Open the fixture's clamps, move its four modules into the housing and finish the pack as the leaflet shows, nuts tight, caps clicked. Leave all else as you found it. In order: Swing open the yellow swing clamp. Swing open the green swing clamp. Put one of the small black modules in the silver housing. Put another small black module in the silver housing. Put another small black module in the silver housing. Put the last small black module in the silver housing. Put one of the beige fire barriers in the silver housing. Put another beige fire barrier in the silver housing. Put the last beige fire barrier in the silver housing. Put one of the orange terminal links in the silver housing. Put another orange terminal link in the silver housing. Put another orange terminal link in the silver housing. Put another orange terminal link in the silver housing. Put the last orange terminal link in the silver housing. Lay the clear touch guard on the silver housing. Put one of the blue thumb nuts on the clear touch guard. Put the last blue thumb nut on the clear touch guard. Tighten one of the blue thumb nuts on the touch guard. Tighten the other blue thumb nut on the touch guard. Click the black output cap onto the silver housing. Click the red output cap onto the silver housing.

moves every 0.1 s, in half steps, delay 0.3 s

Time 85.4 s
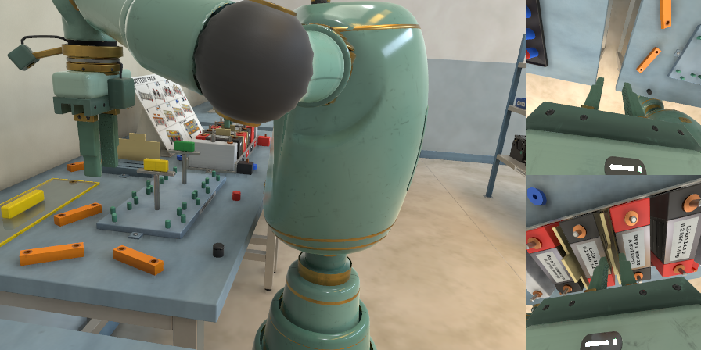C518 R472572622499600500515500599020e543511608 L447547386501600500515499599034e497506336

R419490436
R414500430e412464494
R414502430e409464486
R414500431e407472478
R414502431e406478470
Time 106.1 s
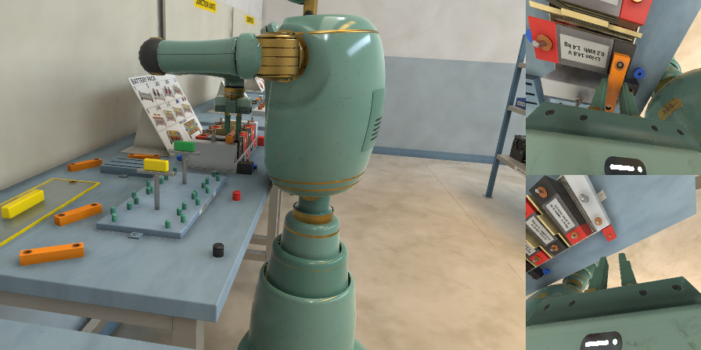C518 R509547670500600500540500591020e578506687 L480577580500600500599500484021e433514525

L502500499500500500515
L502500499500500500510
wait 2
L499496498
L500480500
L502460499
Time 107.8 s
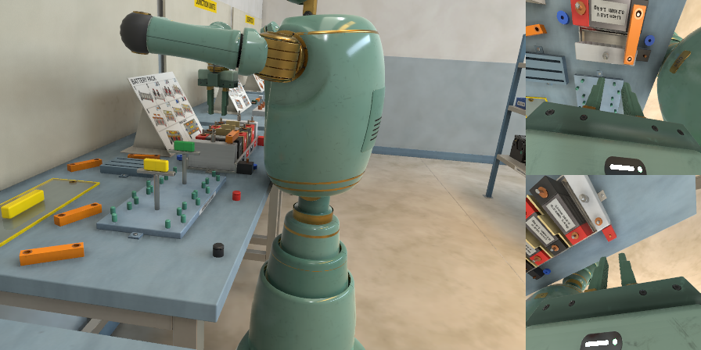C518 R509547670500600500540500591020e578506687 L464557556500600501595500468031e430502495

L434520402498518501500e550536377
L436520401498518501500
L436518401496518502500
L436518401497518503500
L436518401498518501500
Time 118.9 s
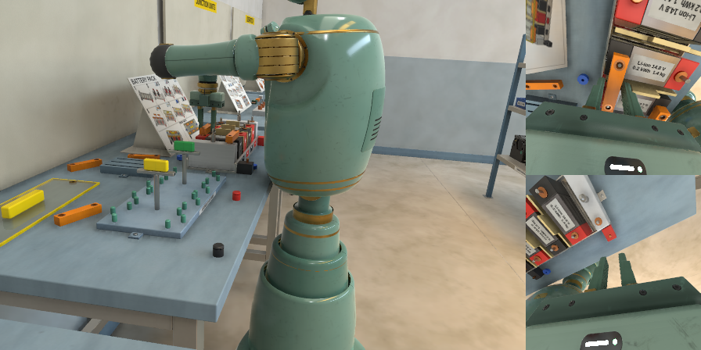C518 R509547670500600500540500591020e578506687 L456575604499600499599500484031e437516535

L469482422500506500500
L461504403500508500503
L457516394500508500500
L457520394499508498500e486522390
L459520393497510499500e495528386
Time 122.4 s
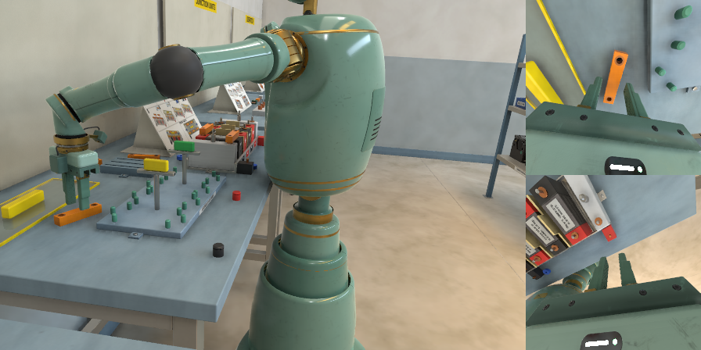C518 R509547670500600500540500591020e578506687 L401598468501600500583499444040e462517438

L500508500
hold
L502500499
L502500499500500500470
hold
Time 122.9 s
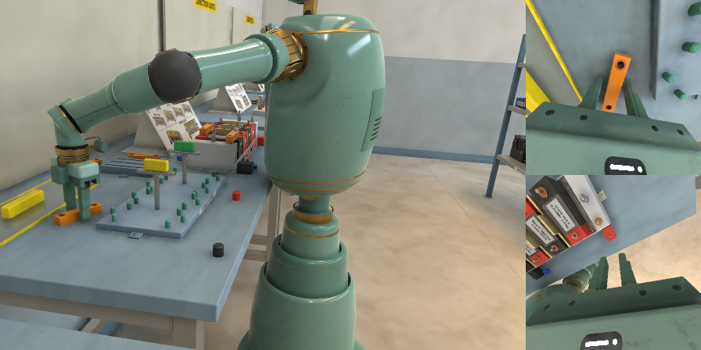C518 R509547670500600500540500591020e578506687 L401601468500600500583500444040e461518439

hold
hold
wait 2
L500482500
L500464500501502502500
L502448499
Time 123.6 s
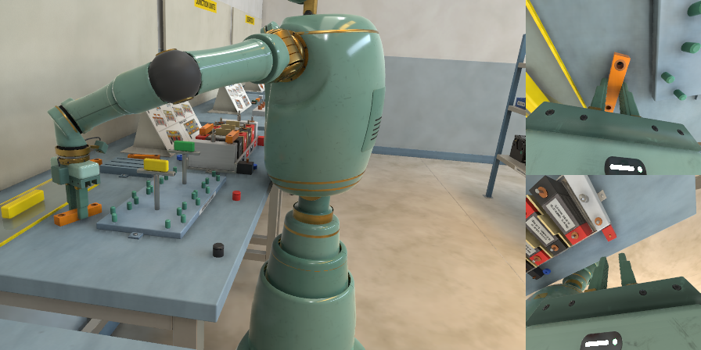C518 R509547670500600500540500591020e578506687 L401601468500600500583500444021e461518439

L502440499500500500500
L501450502
L500464500
L500482500
L500492500
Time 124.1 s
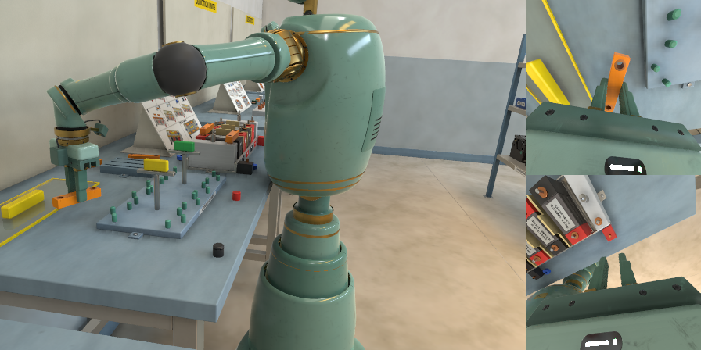C518 R509547670500600500540500591020e578506687 L401588468500600500582500443021e464514437

hold
hold
B500500499
B500500492
B500500480
B501500466
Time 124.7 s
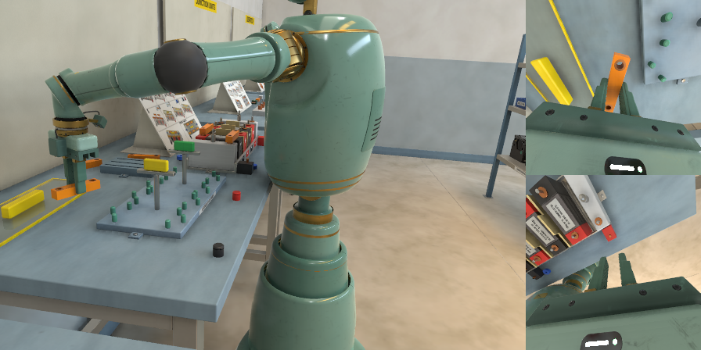C518 R509547670500600500540500591020e578506687 L401586468500600500582500443021e464514436

B501500452
B501500442
B501501435
B501501430
B501500429
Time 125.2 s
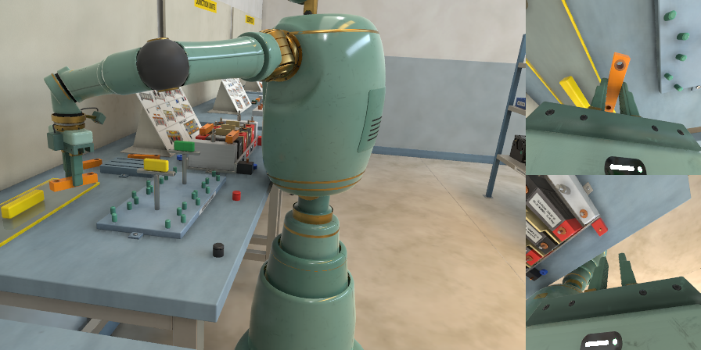C518 R524547674500600500552500586020e598506681 L391586487500600500574500433021e448514450

B501500432
B500500437
B500500445
B501500457
B501500470
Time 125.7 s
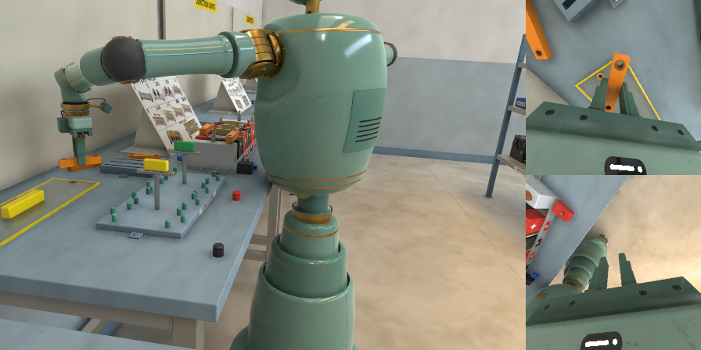C518 R556547675500600500572500569020e629506663 L380586529500600500555500416021e425514479

B500500484
hold
hold
hold
hold
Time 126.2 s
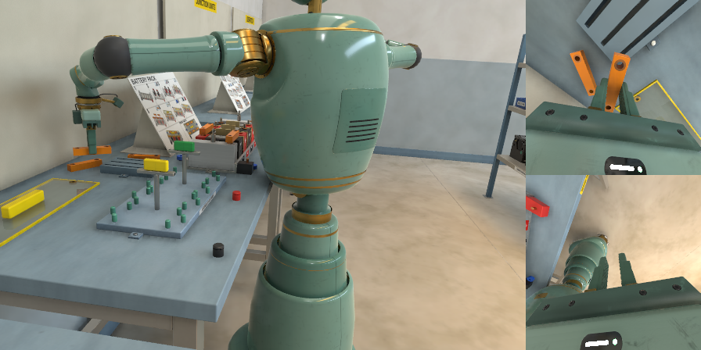C518 R571547673500600500580500560020e640506654 L378586550500600500544500410021e418514491

hold
hold
L522492514500494500500
L547484530500488500500
L571478546500482500500
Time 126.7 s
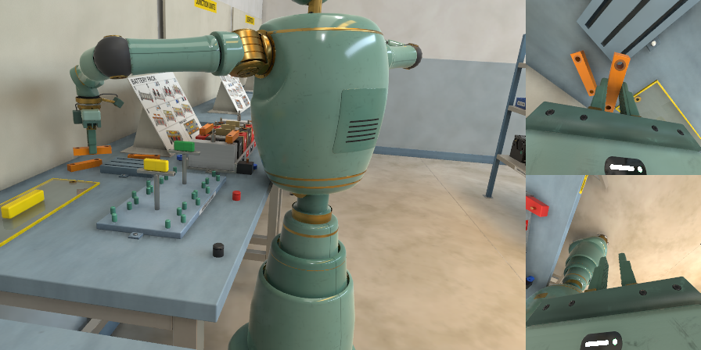C518 R571547673500600500580500560020e640506655 L378586549500600500544500410021e418514491

L588474556501478498500
L596472562501476498500
L598470563500476497500
L599470564500476497500
L599472564500476497500
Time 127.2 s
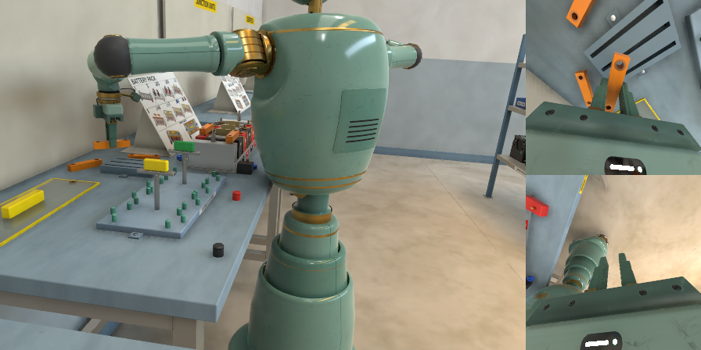C518 R571547673500600500580500560020e640506655 L395581560499600501557501418021e417514493

L599470564498476499500
L599470564498476499500e477502578
L599472564501474498500e481498586
L598470563501474498500
L598470563500476497500
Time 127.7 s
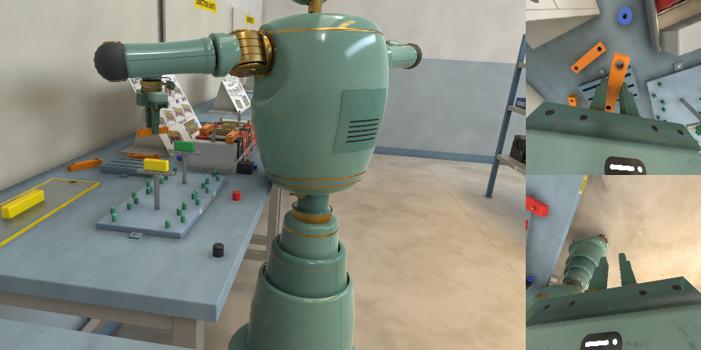C518 R571547673500600500580500560020e640506655 L422573578499600500575500434021e412517509

L599470564500476497500
L599470564501476498500
L598470563501474498500
L599470562501474498500
L598470563501476498500
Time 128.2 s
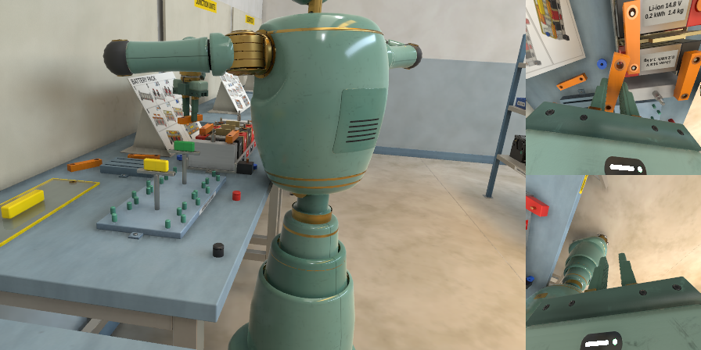C518 R571547673500600500580500560020e640506655 L449565596500600500588500453021e410513538

L598472563501476498500
L594480561501476498500e556474599
L576510549501480498500e550504577
L554542535501486498500
L528556519
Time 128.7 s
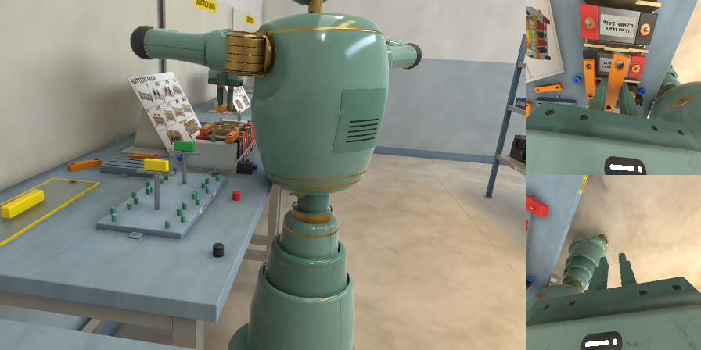C518 R571547673500600500580500560020e640506655 L476558613499600500597501475021e422503569

L508552506
L500532500501498498500
hold
L498500499
hold
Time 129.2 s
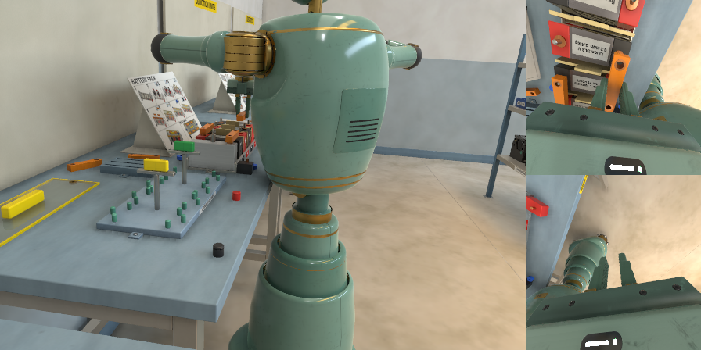C518 R571547673500600500580500560020e640506655 L486569619500600500599500484021e427511577

hold
L500504500500502500500
L500508500
L501510498
L501510498
L501510498500502500500
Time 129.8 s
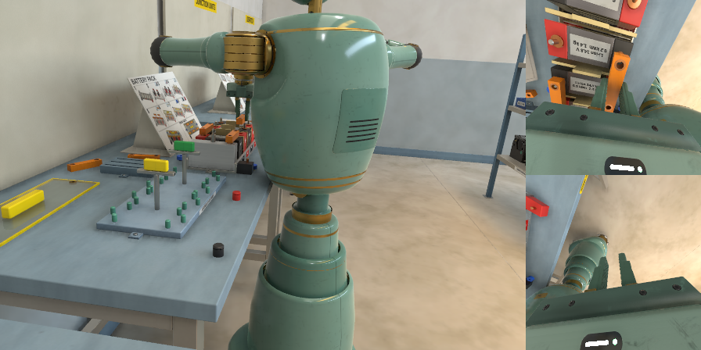C518 R571547673500600500580500560020e640506655 L486570619500600500599500484021e427512577

L500510500
L500510500
L501510498
L501510498
L500510500
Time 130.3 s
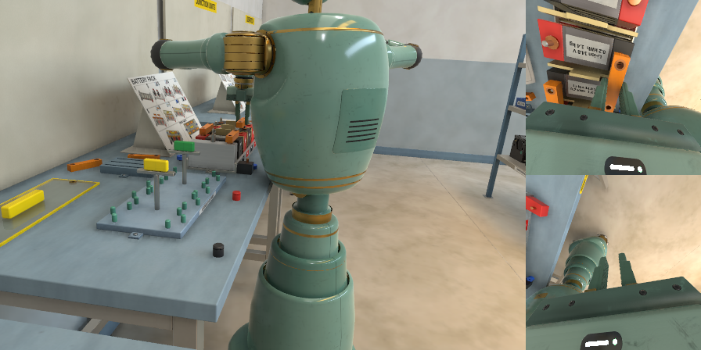C518 R571547673500600500580500560020e640506655 L486573619500600499599500483021e428515577

L500510500
L500510500
L501508498
hold
hold
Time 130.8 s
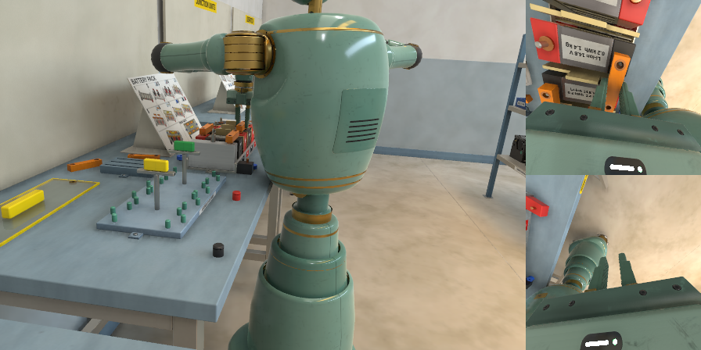C518 R571547673500600500580500560020e640506655 L486576619500600500598500483021e428517577

L500498500
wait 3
L501500498500500500515
L501500498500500500510
hold
hold
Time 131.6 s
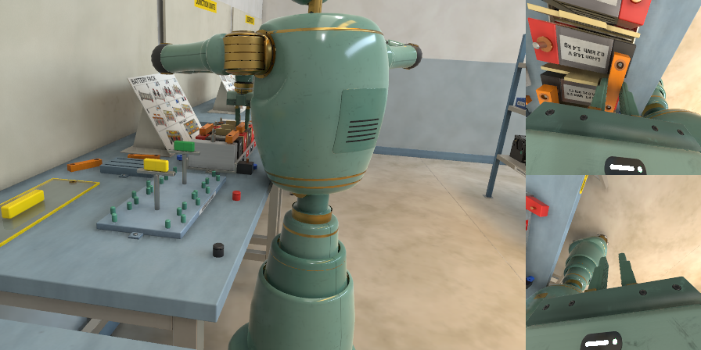C518 R571547673500600500580500560020e640506655 L486577620500600500598500483027e428517577

L498494499
L498476499
L500456497500498500500
L494432491497492500500
L483426480494482501500
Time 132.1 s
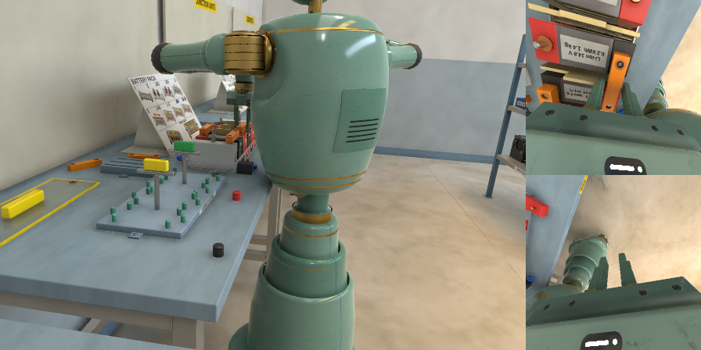C518 R571547673500600500580500560020e640506655 L486574619500600500598500483031e428515577

L464454455488458499500
L446488432481438498500e460472440
L438510423480430497500
L439518422479428494503
L440520423480428490500
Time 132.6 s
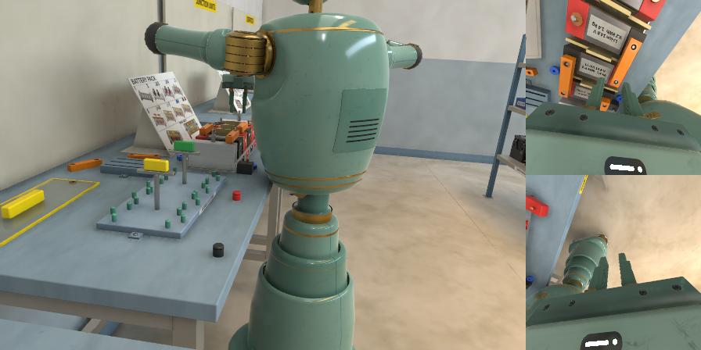C518 R571547673500600500580500560020e640506655 L478562610501600492599500513031e422502568

L442520424481428488500
L441520426482428487500
L442518427485428484500
L443518430488428483500
L440520433490430483500
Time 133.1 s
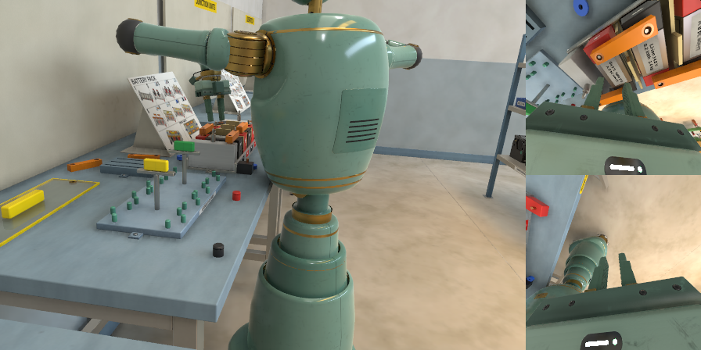C518 R571547673500600500580500560020e640506655 L460567588524596482563499578034e411503540

L433524440493432482500
L420528453496436482503
L408534479496448485500
L401538506497464490500
L400540530500482497500
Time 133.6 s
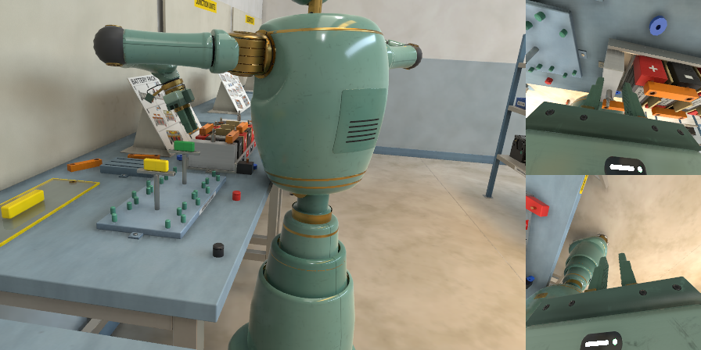C518 R571546673500600500580500560020e640506655 L444573573546589497508499600037e413509504

L402540547500494500500
L405538554
L412536551500502503503
L432528541
L456518529
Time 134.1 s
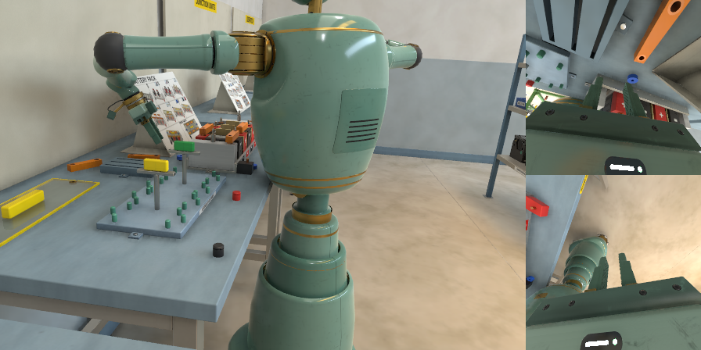C518 R571547673500600500580500560020e640506655 L416584581551586505490501599037e411513513

L480508517
hold
hold
L502500501502500501500
hold
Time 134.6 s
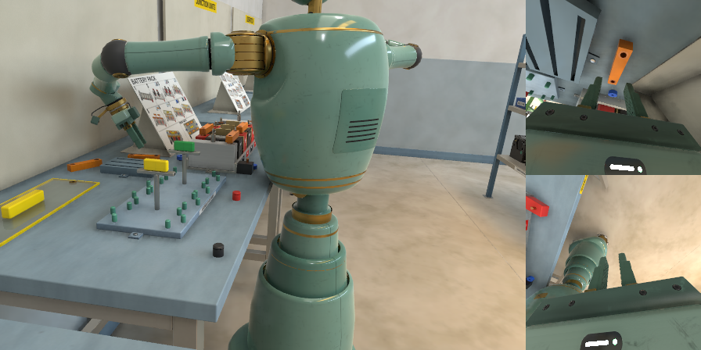C518 R571547673500600500580500560020e640506655 L405589587550587505490500600040e410516524

hold
L502500501
L505512504500502500500
L508526506
L506532505498502499500
L504530501
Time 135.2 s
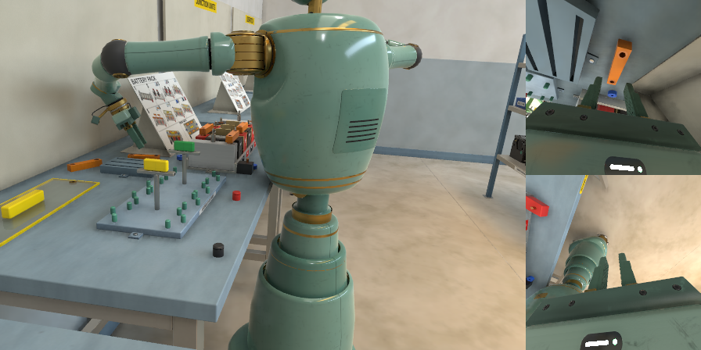C518 R571547673500600500580500560020e640506655 L406590587550587505491500600040e410517525

L501528498
L501524498
L500516500
L500508500
L500502500
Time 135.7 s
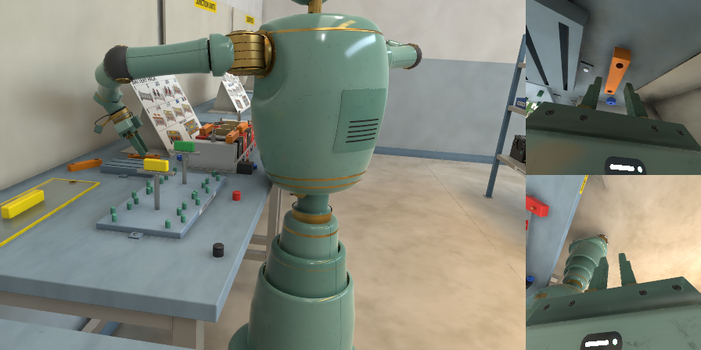C518 R571547673500600500580500560020e640506655 L407598588550586504492501600040e410521528

hold
L500500500502500501470
hold
hold
hold
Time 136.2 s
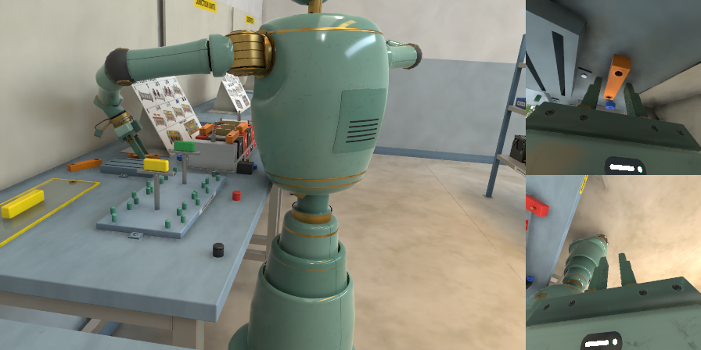C518 R571547673500600500580500560020e640506655 L407600588550587504492500600031e410521528

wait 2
L506478489499502504500
L511454476498502509500
L519440454497500520500
L528434436496500532500
L531430428496500535500
